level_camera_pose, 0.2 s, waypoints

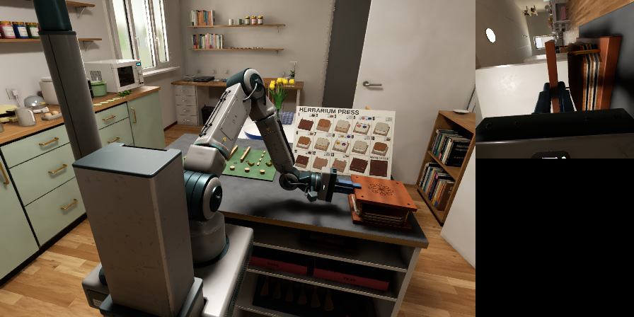R 397 466 768, 96 4 -26, -4 100 1, 11. Base. Camera 560, 0 42 91, 100 1 0
R599616442596504474496600501011 B500500500

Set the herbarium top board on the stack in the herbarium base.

R600617442596503474497600501000
